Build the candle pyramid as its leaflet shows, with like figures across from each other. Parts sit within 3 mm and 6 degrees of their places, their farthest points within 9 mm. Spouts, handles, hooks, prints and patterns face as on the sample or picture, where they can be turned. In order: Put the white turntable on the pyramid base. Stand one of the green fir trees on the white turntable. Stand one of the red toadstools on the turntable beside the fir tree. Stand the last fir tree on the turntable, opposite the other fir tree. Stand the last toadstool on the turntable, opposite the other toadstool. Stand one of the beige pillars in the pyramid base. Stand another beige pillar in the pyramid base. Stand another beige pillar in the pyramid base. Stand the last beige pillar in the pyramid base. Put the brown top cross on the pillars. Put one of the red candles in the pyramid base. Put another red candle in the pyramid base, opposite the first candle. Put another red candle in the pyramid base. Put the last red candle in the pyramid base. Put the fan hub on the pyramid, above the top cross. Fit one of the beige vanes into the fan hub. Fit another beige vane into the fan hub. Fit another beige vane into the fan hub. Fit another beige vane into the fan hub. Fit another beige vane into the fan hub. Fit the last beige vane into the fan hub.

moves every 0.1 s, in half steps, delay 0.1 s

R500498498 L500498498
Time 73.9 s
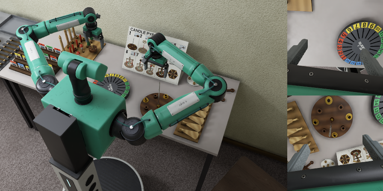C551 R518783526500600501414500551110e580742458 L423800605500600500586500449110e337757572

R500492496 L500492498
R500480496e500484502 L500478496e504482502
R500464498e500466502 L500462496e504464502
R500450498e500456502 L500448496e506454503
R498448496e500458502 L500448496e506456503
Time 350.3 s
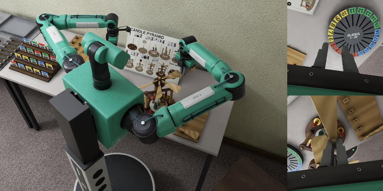C551 R556792532497600498572501431007e593724448 L456800589500600500496500400028e363748587

hold
hold
hold
R498498498
R492496499500492500500
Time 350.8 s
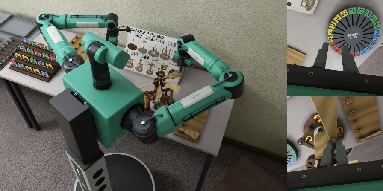C551 R554791533497600498579501438007e593724450 L457800589500600500496500400028e363748587

R484490500500476500500
R478488499500466500500
R474486495500462500500
R473486493502462500500
R471486489502462500500
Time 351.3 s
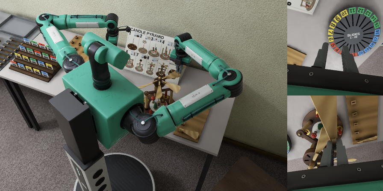C551 R549789533498600497592500460007e592724452 L456800589500600500496500400028e363748587

R469486486500462500500
R469486486500462500500
R468486484502462500500
R468486484502462502500
R470486482500462502500e495494506
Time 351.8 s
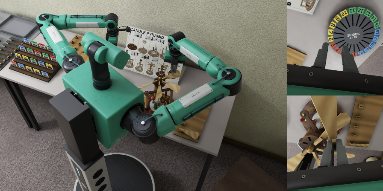C551 R542786530500600498600500491007e591724453 L456800589500600500496500400028e363748587

R470488482500462500500
R470486484502462500500
R468486484502462500500
R468486484500462500500
R470486484500462500500
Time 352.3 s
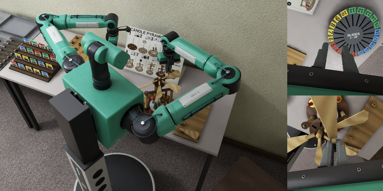C551 R533782527500600499596500527007e590722454 L456800589500600500496500400028e363748587

R470486484500462502500
R468488484502462502500
R468486484502462502500
R468486482500462500500
R470488482500462500500
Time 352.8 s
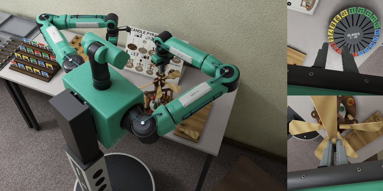C551 R525779523500600499580500560007e589722457 L456800589500600500496500400028e363748587

R470490484502464502500
R473502487500470502500e495502511
R481522490500478500500
R489538493500486500500
R497546494
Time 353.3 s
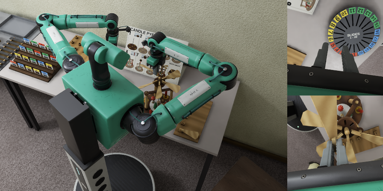C551 R517781520500600499558501581007e587724461 L456800589500600500496500400028e363748587

R500536496502498500500
hold
hold
R498498496
hold
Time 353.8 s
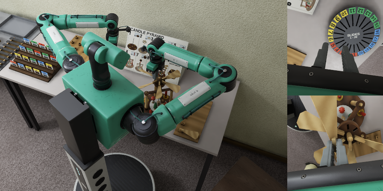C551 R517787520500600500557500582007e588727461 L457800589500600500496500400028e363748587

R500500504
R502502514498500498500
R503504527
R504506539498500496500
R504512539498502496500
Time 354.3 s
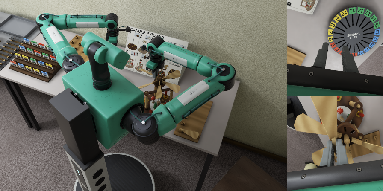C551 R517788524501600499557500582007e587727464 L456800589500600500496500400028e363748587

R501522526498500498500
R501526512500500498500
R500526502
R500518498
R500508496500500500500
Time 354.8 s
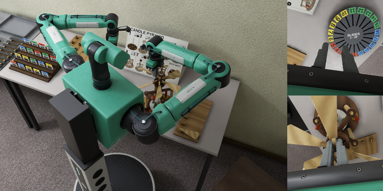C551 R518794530503600497557500582007e584731469 L456800589500600500496500400028e363748587

hold
hold
hold
R500502498
R500506498
R500508498
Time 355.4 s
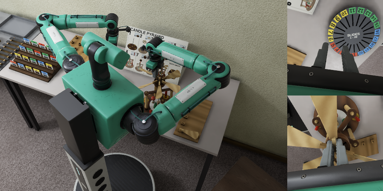C551 R518795530503600497557500582007e584731469 L456800589500600500496500400028e363748587

R500508496
R498510496
R498510496500498500500
R498510498500496500500
R500512498500496502500
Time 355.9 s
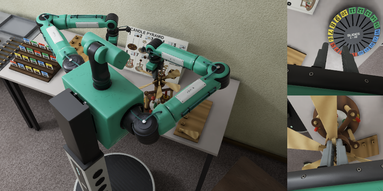C551 R518797530504600497556500583007e584733470 L456800589500600500496500400028e363748587

R500514498500496502500
R498514498502496500500
R498514498
R498514496
R498514496
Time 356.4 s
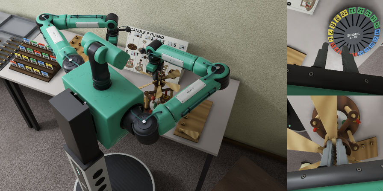C551 R518800530504600498554500584007e584734470 L456800589500600500496500400028e363748587

R500498498500500500500
hold
hold
R498498496
hold
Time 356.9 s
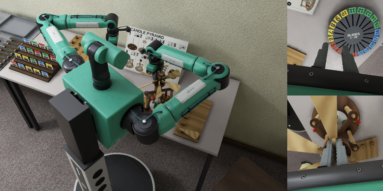C551 R518800531504600498554500584007e584734470 L456800589500600500496500400028e363748587

hold
R498498498500500502510
R498498498500500502506
hold
R498486496
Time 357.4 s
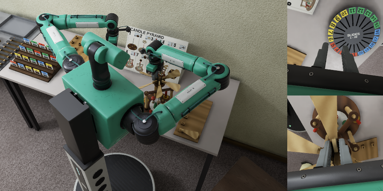C551 R518800531503600497554500584013e584734470 L456800589500600500496500400028e363748587

R500468496
R503446494
R507428489
R517436476500498500500
R529460461502496502510
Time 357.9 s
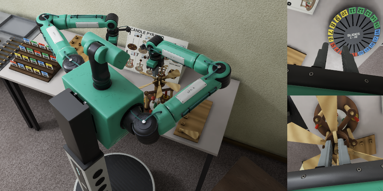C551 R518790530503600498554500584013e584729468 L456800589500600500496500400028e363748587

R543490443502494504500
R555510426502494504500
R562522419504494504500
R562524419504494504500e546524395
R560526418502494504500e539524392
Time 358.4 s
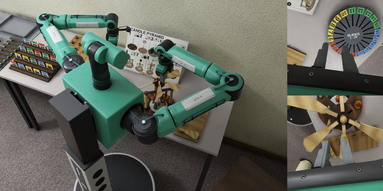C551 R532788512500600501549500587023e598732442 L457800589500600500496500400028e363748587

R560530418502492504500e533534387
R557540422502492504500e527542388
R555548426502494504500e516540395
R548562433502496502500
R543574443502496502500
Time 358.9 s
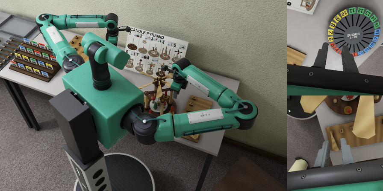C551 R546798494496600502544500590023e603740418 L456800589501600500496500400028e363748587

R536584452500496502500
R527592461500496502500
R517596472e498544468 Le504500502
R512600481e500542480
R507600489502500500500e499542494
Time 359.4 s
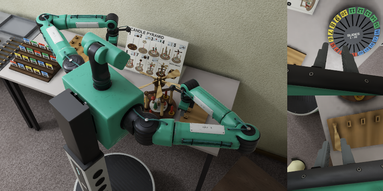C551 R555821482494600503541500591023e603753401 L457800589500600500496500400028e363748587

R503598492
R500580496
R498558498
R498530498
R498510498
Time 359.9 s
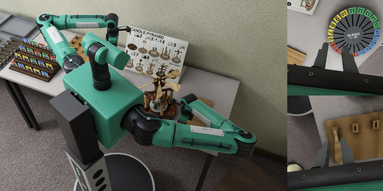C551 R556845481494600503541500591023e603764401 L457800589500600500496500400028e363749587

hold
hold
R502514500
R502530500
R502544498
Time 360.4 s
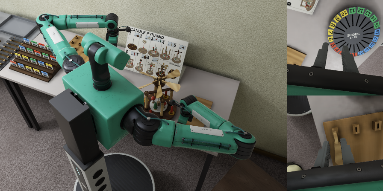C551 R556848481494600503541500591023e603766402 L456800589500600500496500400028e363749587

R500548496
R498538498500498500500
R498522498
R500508500500500500500
hold
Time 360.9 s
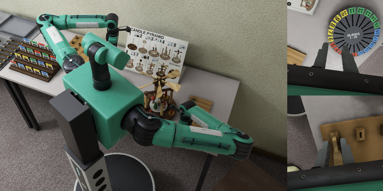C551 R557858481494600503540500591023e602770403 L457800589500600500496500400028e363749587

hold
R498498498500500500477
hold
hold
hold
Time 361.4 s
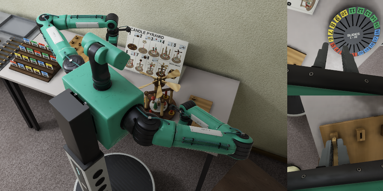C551 R557858481493600503541500591007e602771404 L457800589500600500496500400028e363749587

hold
R500494498
R500488498
R500476498e502484498
R500462498e502478498
R500440498e505466493
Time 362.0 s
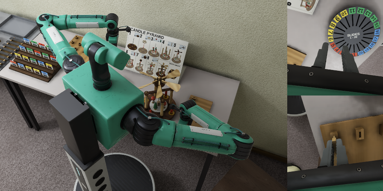C551 R557854481493600503541500591007e602767403 L457800589500600500496500400028e363748587

R502422502500498500500
R504408515500490500500
R509404525500482500500
R514418538498472500500
R519438548498466498500
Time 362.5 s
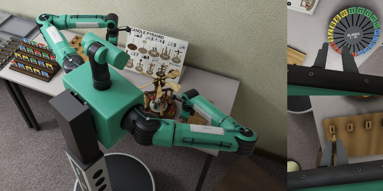C551 R558834484493600503534500594007e603759403 L456800589500600500496500400028e363748587

R520452553500464498500
R520458553500464498500
R520458553500462498500e498474548
R518460552500462498500e498474552
R512460552502462498500
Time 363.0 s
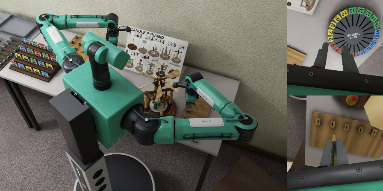C551 R564819499495600499498501600007e604750418 L457800589500600500496500400028e363748587

R507460547502464498500
R501458544502464498500
R495460542500462500500
R487460539500462500500
R482460534500462498500
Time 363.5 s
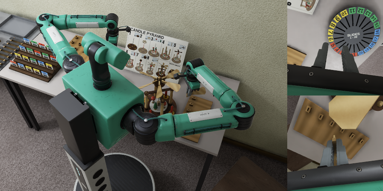C551 R565810511496600498467500594007e603746427 L456800589500600500496500400028e363748587

R476460531502464498500
R470458529502464498500
R465458526502462498500e487478543
R459458525500462500500e485474545
R453460521500462500500
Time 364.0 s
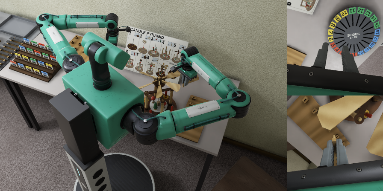C551 R558799520498600498436500577007e600741438 L456800589500600500496500400028e363748587

R450460518502464500500
R446460518502464500500
R444458518502462500500
R444458518502462500500
R446460518502464500500
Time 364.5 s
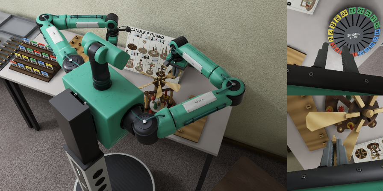C551 R542787527499600498412500547007e594734452 L456800589500600500496500400028e363748587

R446460518502464498500
R446462518502462498500
R450478514500466500500
R458502511500472500500e480498534
R471536507502480500500
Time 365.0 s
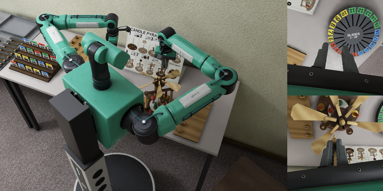C551 R528779532500600499401501515007e588731463 L456800589500600500496500400028e363748587

R481558504502488500500
R490560499502494502500
R496548496
R498526496500500500500
hold
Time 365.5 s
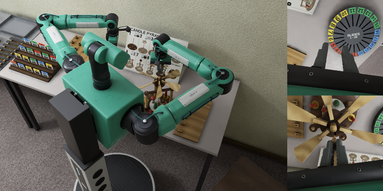C551 R525792534500600500400500507007e588737466 L457800589500600500496500400028e363748587

R500498498
hold
hold
hold
R500500496
R498504496498498500500
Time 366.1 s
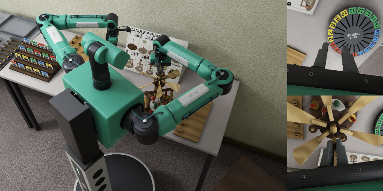C551 R525793534500600500400500507007e587738466 L456800589500600500496500400028e363748587

R498508496496498502500
R498510496496498502500
R498510496496498500500
R500508496
R500508496
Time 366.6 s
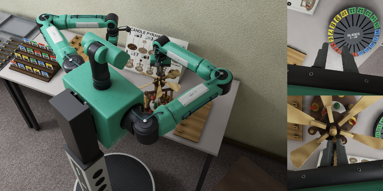C551 R524796533500600496400500505007e587739467 L456800589500600500496500400028e363748587

R500508496
R500510498
R500512498
R500514498500498500500
R502514498
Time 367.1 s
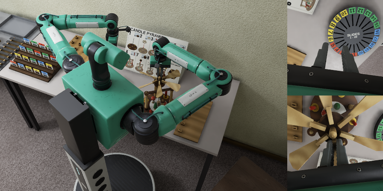C551 R524798533500600496400500505007e587741468 L456800589500600500496500400028e363748587

R502514498
R500514498502500500500
R500514498
R500498498500500500500
hold
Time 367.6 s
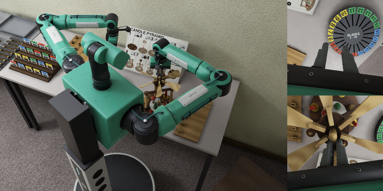C551 R524800533500600496400500505007e587742468 L456800589500600500496500400028e363748587

hold
R500498498502500500500
hold
hold
hold
R500498496506498503500
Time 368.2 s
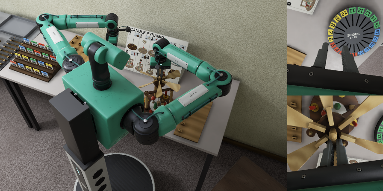C551 R525800533500600496400500505007e587742468 L456800589500600500496500400028e363748587

R500496496510496503500
hold
R500498496502500500510
R498498498500500500506
hold
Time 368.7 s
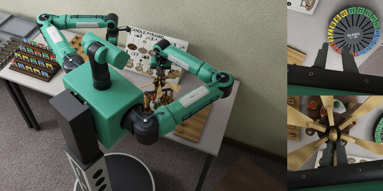C551 R525800533498600500400498503010e589742465 L456800589500600500496500400028e363748587

hold
R500496496
R500482496
R500464496
R503440494
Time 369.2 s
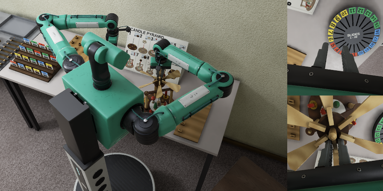C551 R524798533498600500400498503013e588742466 L456800589500600500496500400028e363748587

R505426489
R516432470
R528448451500500502540
R540458430500500502540
R546464419500500500540e533482419
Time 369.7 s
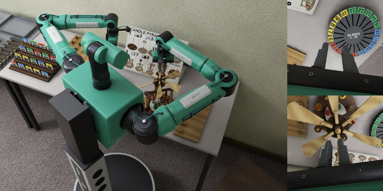C551 R528782528498600500400498503016e591734459 L456800589501600500496500400028e363748587

R548466415500500500532
R544468418
R534474435498500500500
R523482456
R512492479
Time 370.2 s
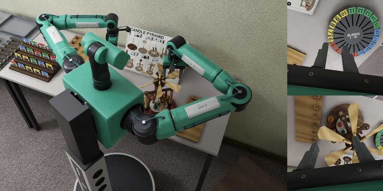C551 R539774507498600501400498503070e599731437 L456800589500600500496500400028e363748587

hold
R500498498
hold
hold
hold
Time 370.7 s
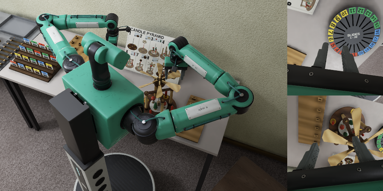C551 R541773505498600500400498503070e600731434 L456800589500600500496500400028e363748587

hold
hold
hold
hold
hold
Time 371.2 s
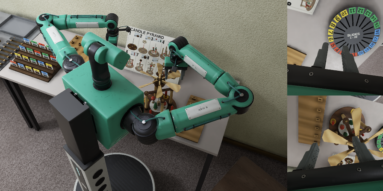C551 R541773505498600500400498503070e600731434 L456800589500600500496500400028e363748587

done
